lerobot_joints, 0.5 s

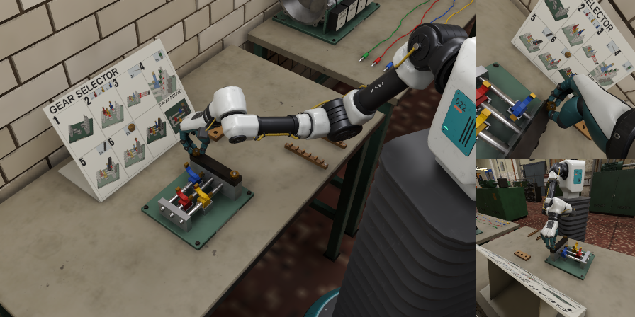R joints 15 24 92 -3 -83 48, 485 -454 962, -1 0 -100, 65 -76 0, 14, tips 11 26 124, 25 56 125, 6 55 125, -10 41 56, -22 41 51. Torso joints 458. Base. Camera 741 514 1954, -26 -65 -72, -93 36 1
{"j1.pos": 15.2, "j2.pos": 24.3, "j3.pos": 92.2, "j4.pos": -3.5, "j5.pos": -82.9, "j6.pos": 47.6, "grip.pos": 15, "thumb_x.pos": 11.5, "thumb_y.pos": 26.4, "thumb_z.pos": 123.6, "index_x.pos": 25.1, "index_y.pos": 56.4, "index_z.pos": 125.0, "middle_x.pos": 5.7, "middle_y.pos": 55.0, "middle_z.pos": 125.0, "ring_x.pos": -10.2, "ring_y.pos": 41.4, "ring_z.pos": 56.5, "little_x.pos": -21.7, "little_y.pos": 41.3, "little_z.pos": 51.3, "t1.pos": 458.5, "forward.pos": 0.0, "left.pos": 0.0, "turn_left.pos": 0.0}

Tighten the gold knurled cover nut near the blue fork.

{"j1.pos": 17.4, "j2.pos": 22.1, "j3.pos": 89.8, "j4.pos": -8.5, "j5.pos": -86.1, "j6.pos": 53.6, "grip.pos": 0, "thumb_x.pos": 21.9, "thumb_y.pos": 69.0, "thumb_z.pos": 102.5, "index_x.pos": 18.9, "index_y.pos": 34.6, "index_z.pos": 113.9, "middle_x.pos": 4.4, "middle_y.pos": 34.7, "middle_z.pos": 112.8, "ring_x.pos": -10.3, "ring_y.pos": 42.4, "ring_z.pos": 56.0, "little_x.pos": -21.0, "little_y.pos": 40.5, "little_z.pos": 51.9, "t1.pos": 458.5, "forward.pos": 0.0, "left.pos": 0.0, "turn_left.pos": 0.0}
